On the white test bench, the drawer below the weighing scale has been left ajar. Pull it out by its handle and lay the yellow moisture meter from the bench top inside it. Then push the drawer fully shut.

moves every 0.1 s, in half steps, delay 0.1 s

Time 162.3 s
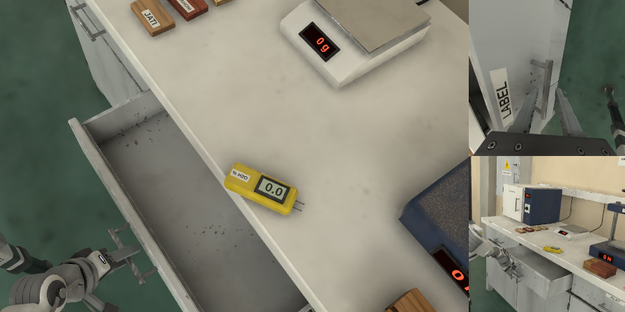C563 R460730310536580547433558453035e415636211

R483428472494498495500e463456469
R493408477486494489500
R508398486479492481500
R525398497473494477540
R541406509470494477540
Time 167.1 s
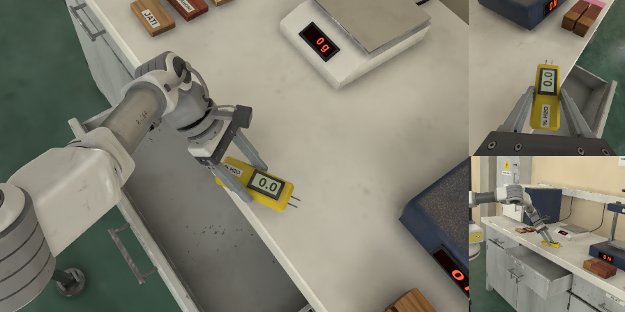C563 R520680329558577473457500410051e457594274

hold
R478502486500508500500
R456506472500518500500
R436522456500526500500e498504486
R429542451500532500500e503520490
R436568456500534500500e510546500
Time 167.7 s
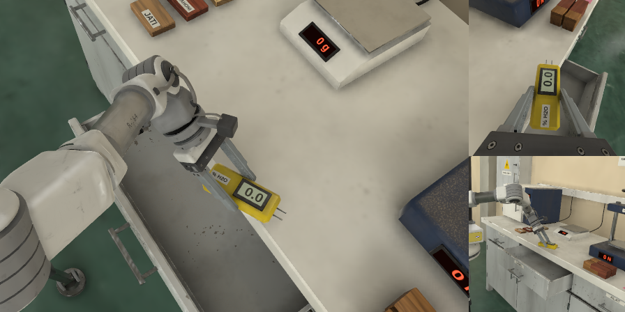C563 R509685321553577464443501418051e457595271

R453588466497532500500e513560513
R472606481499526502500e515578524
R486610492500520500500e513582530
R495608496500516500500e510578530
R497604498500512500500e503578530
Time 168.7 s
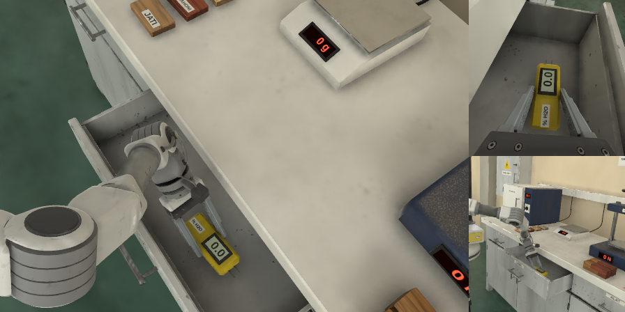C563 R502732315542577451424500435051e459628283

R499524502500500500500
R499512502
R500508500500500500529
hold
hold
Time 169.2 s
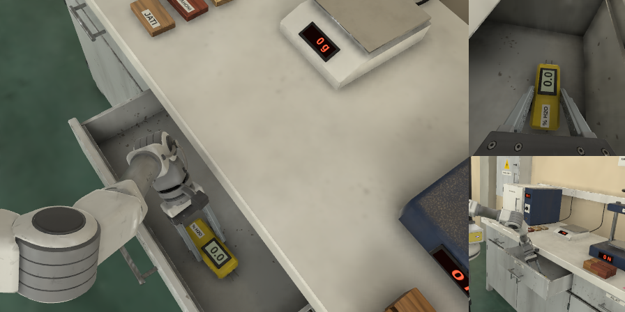C563 R502735316542577452424500435060e458631284

hold
hold
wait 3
R500474500
R500446500503500500500
R500418500512498497500e504436448
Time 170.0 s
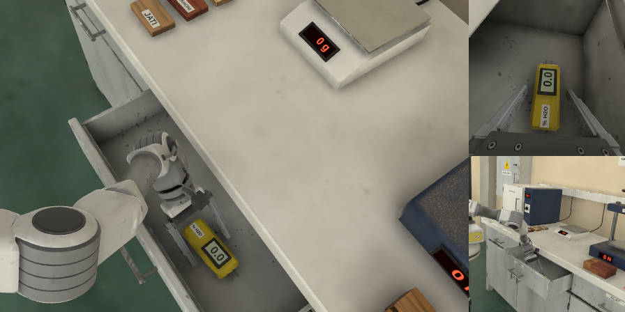C563 R502730316542577452424501435080e459627283

R497404498522496494500e500424424
R494398495530494487500e490418404
R486402495534492485460e480422401
R475416493535490487460e471434400
R459438491535490487460e462454395
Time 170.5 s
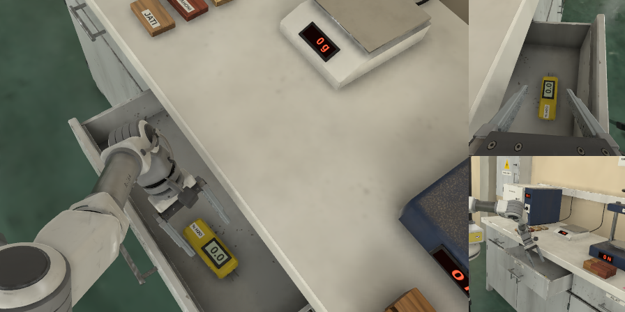C563 R499706315552582475430525433057e456608260

R444454490536490489460e456472399
R430472489536488492460e449488398
R417486490536488495472e441504392
R405498493537486501500e433518396
R398504495535486507500e426524399
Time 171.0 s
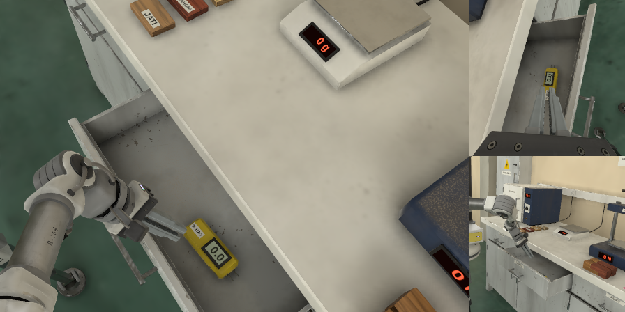C563 R483699312558581504438548438000e442606233

R398510495533488513500
R411532498532488517500
R426554501533490520500
R451576505531492521500
R473586509527492521500e447582464
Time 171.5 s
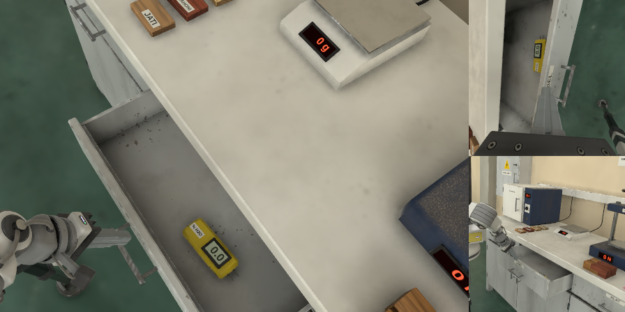C563 R461707312546582534437557447000e425616214

R498578516521494516500e456594479
R517558523516496509500e476578495
R537532531510498503500
R552514537
R566504545502500497500
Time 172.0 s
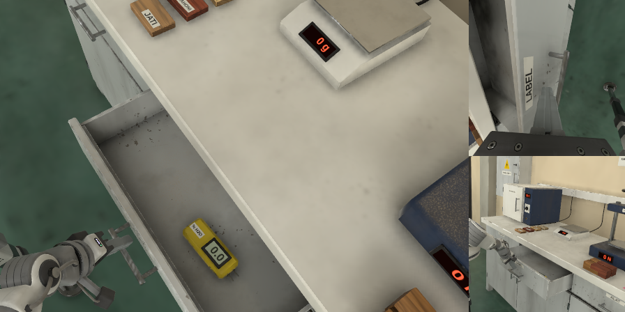C563 R465722318536580547433558453000e422632214

R580502553502500497500
R583502556504500495500
R583500556504500495500
R583500556504500495500
R585498557502500494500
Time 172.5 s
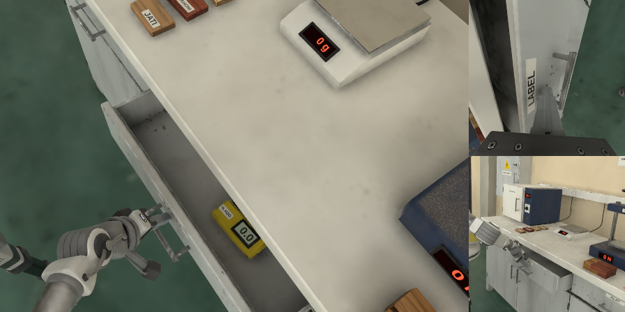C563 R485722332539578550435561455000e437633229

R580498553502502494500
R574498549504502495500
R560498540504500495500
R547500531
R533500523
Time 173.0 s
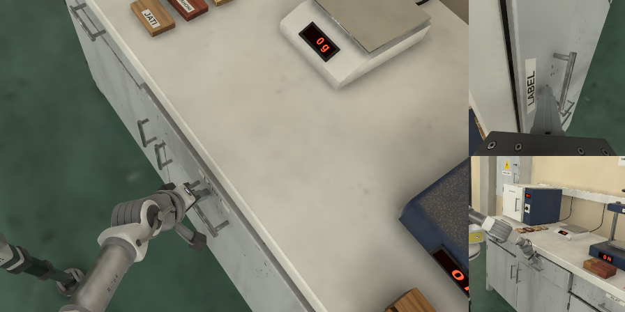C563 R501722343541575551437564456000e447633242

R527500518
R522500514
R517500511
R516500509
hold
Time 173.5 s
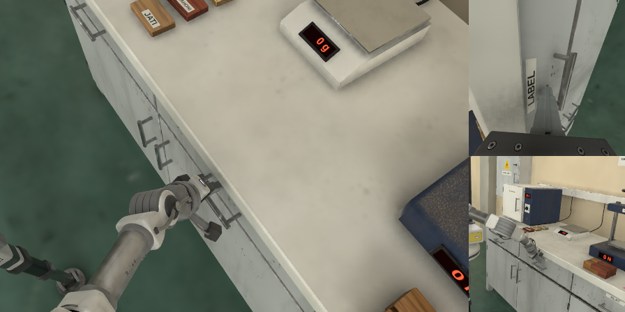C563 R505722346541576551437564456000e449631246

hold
R502484494
R484466478502500497540
R463446456502500497540
R446442446501500498540
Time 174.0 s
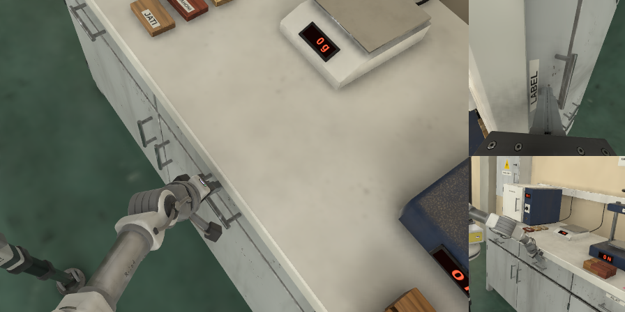C563 R503718343541575551437564456014e446628240

R444440445501500498540
R446444446500500500540
R451452452500500500531
R458460460
R469470471
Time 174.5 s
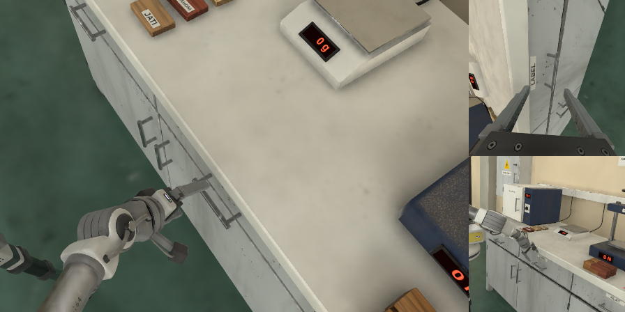C563 R489703329543574551438565457080e436618224

R479478479
R488488489
hold
R500500500
hold
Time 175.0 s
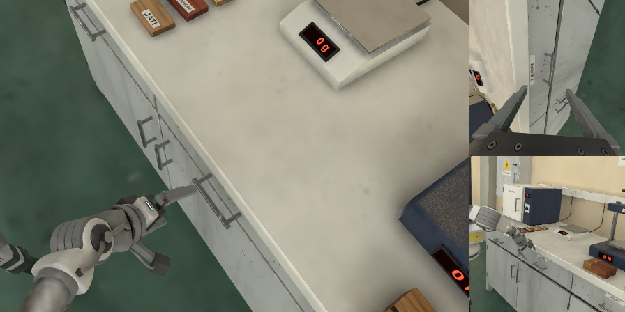C563 R486700326542574552438565457080e433615221

hold
hold
hold
hold
hold
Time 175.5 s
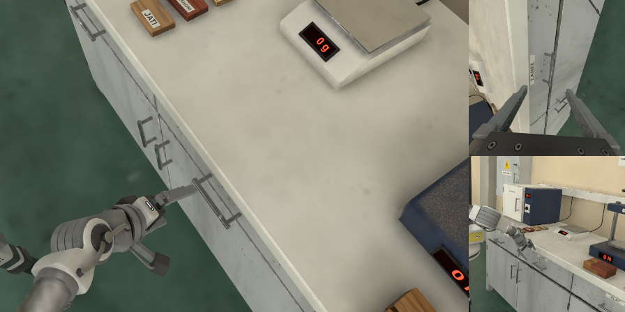C563 R486700326542575552438565457080e433615221

hold
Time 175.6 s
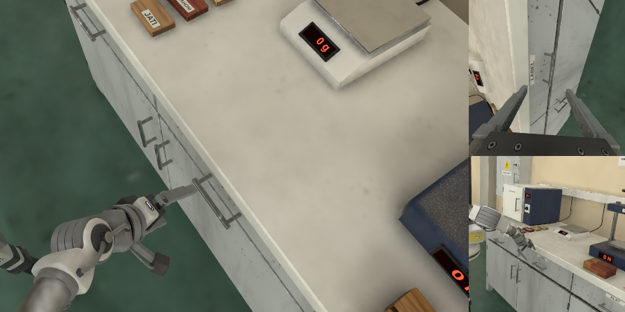C563 R486700326542575552438565457080e433615221

hold
hold
hold
hold
hold
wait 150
done
